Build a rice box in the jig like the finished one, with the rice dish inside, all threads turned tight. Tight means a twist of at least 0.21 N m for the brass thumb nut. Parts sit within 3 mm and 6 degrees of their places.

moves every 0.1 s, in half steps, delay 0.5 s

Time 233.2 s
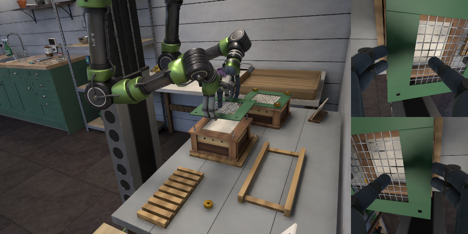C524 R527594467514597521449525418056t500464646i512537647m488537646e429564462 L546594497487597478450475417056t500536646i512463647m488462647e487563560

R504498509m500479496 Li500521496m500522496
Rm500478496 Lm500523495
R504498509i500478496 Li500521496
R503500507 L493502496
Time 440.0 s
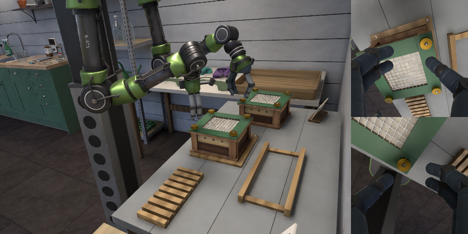C524 R508600476500600499514500401045t500469645i512531646m488530647e426565457 L559592494499600501562501421045t500532645i512470647m488470646e483564554

R497500501
L499500502
hold
hold
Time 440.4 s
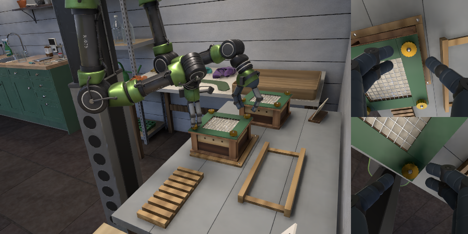C524 R507606477500600500516500401045t500469645i512531646m488530647e425565457 L562605489500600501566501425045t500532645i512470647m488470646e483564553

hold
hold
hold
hold
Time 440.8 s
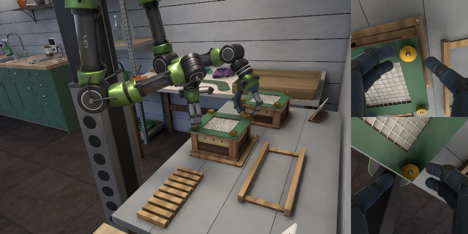C524 R507606477500600501516500401045t500469645i512531646m488530647e424565457 L562606489500600500566500425045t500532645i512470647m488470646e483564554

R499504502500494500500m500499500 L501510503t500499500i500501500
R499510502499488502500t500508498i500494499m500493498 L501522503t500491498i500507499m500506499
R499514502497482501500t500503500i500497500m500497500 L501528503t500497500i500504500m500503500
R499516502497482501500t500508499i500494499m500494499 L499526502t500492498i500507498m500506499
R499518502t500518495i500486497m500486497 L499516502t500483495i500514496m500514497
R499520502500494500500t500503500i500497500m500498500 Lt500501501i500499501m500500501
R497516501t500494502i500503501m500504501
Rt500488503i500507502m500508502 Lt500510503i500492502m500493502
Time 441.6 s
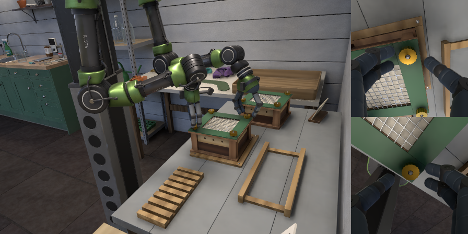C524 R507607477500600500520500402039t500472644i512529646m488527646e425565457 L563609489500600500566500425038t500527645i512473646m488472646e483564554

Rt500492502 Lt500505501i500496500
Rt500497501 Lt500502500i500499500m500499500
hold
Rt500501500
